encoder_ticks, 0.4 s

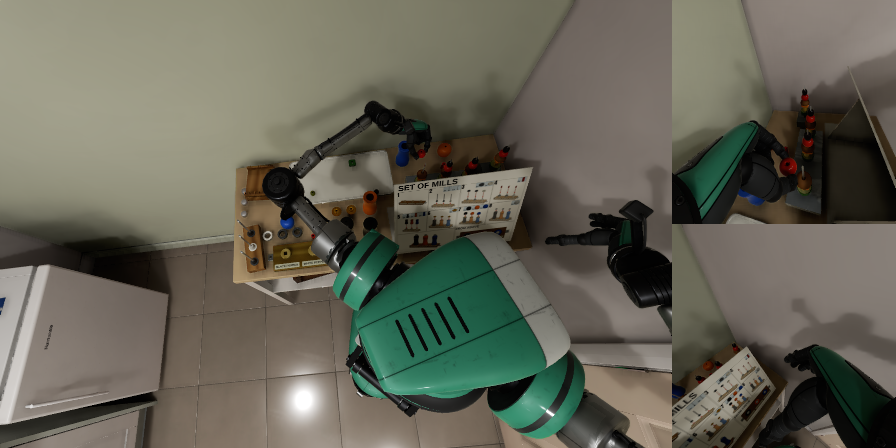R joints 23 133 38 130 130 -65 99, 328 -108 439, 16 52 -84, 87 -47 -13, 96, tips 15 -12 123, 21 106 124, 4 106 125, -13 107 122, -28 104 102. L joints 101 86 -88 107 114 -58 9, 470 292 220, -13 -43 -89, -96 29 0, 13, tips 15 -26 125, 15 -64 126, 7 -44 67, -10 -41 61, -22 -40 55. Torso joints 278. Base. Camera -104 110 1070, 24 28 -93, 59 -80 -9
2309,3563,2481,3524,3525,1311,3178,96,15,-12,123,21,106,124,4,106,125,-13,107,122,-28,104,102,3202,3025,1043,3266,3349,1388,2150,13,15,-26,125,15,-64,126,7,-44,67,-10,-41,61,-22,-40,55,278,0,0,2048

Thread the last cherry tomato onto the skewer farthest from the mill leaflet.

2309,3563,2480,3524,3525,1311,3178,96,15,-12,123,21,106,124,4,106,125,-13,107,122,-28,104,102,3200,3025,1042,3277,3341,1395,2163,0,16,-35,123,16,-57,124,7,-44,68,-10,-41,60,-21,-40,55,278,0,0,2048
